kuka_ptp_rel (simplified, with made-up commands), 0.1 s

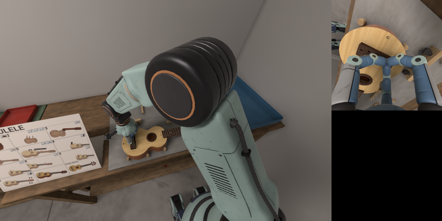R joints -36 26 103 -7 44 41, 387 291 85, 1 0 -100, 100 -1 1, 2, tips 0 -9 133, 8 5 133, -8 4 133. Torso joints 263. Base. Camera 47 190 667, 62 -16 -77, -26 -97 0

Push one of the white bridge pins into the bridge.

PTP_REL {A1 -0.04, A2 -0.01, A3 0.02, A4 -0.02, A5 -0.01, A6 0.05}
GRIP(11.6)
SET_thumb({thumb_x 0.0, thumb_y -1.7, thumb_z 0.2})
SET_index({index_x 1.1, index_y 1.1, index_z 0.1})
SET_middle({middle_x -1.5, middle_y 1.0, middle_z -0.1})
